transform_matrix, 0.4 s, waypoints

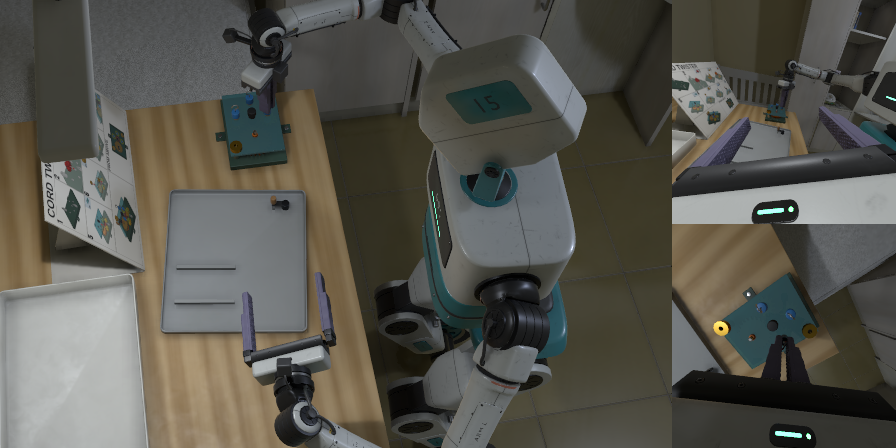R 434 -442 80, 1 0 -100, -59 -81 -1, 8. L 436 108 260, 2 -99 -10, -94 -5 33, 128. Base. Camera 491 847 1814, -9 -49 -87, -99 10 5
right matrix: 0.807 -0.590 0.007 0.434 -0.590 -0.807 0.001 -0.442 0.005 -0.005 -1.000 0.080; gripper: 0.008
left matrix: 0.336 -0.942 0.022 0.436 -0.088 -0.055 -0.995 0.108 0.938 0.332 -0.101 0.260; gripper: 0.128
base: 0.000 0.000 0.000

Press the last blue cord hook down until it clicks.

right matrix: 0.808 -0.589 0.001 0.434 -0.589 -0.808 0.003 -0.442 -0.001 -0.003 -1.000 0.057; gripper: 0.009
left matrix: 0.337 -0.941 0.024 0.437 -0.089 -0.058 -0.994 0.108 0.937 0.333 -0.103 0.259
